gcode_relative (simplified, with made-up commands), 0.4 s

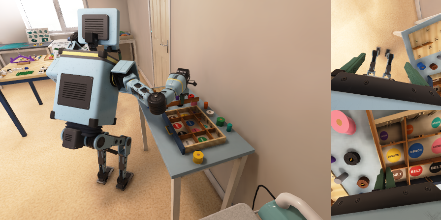R 191 -604 104, 0 0 -100, -81 -59 0, 4. L 366 16 304, 0 0 -100, 0 -100 0, 110. Base. Camera -846 -826 720, 80 27 -54, 31 -95 -2

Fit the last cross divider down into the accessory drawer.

T1 G91 G1 X-81.7 Y-47.8 Z-1.9 A0.1 B-0.2 C-0.4 S0.5
